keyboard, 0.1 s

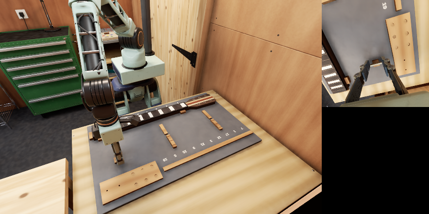R -161 512 341, 0 100 0, 41 0 -91, 42. Base. Camera 561, 0 64 77, 100 1 0

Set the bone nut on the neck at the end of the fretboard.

> r3 x6
